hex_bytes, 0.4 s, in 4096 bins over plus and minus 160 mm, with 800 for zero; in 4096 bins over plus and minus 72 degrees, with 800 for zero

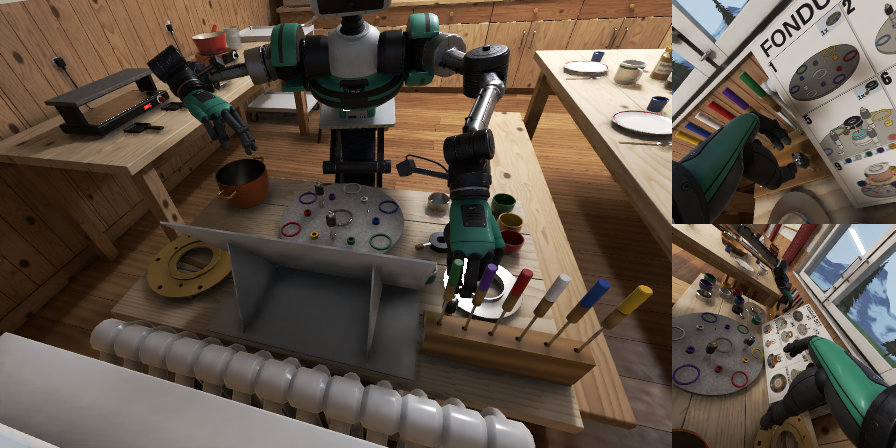R -253 317 638, 20 97 -16, 74 -25 -62, 96, tips 15 -12 123, 23 106 124, 6 106 125, -10 40 67, -21 39 60. L 170 429 318, -2 98 -17, 10 17 98, 28, tips 15 -25 124, 23 -69 125, 6 -68 125, -10 -40 66, -21 -39 60. Base. Camera 1261, -5 67 74, 100 7 0

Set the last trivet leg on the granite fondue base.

8008008008008008000008008008008008008008008008008008008008008008007F57E69B47F67F57F3B4D800800800800800800800800800800800800800800800800800800
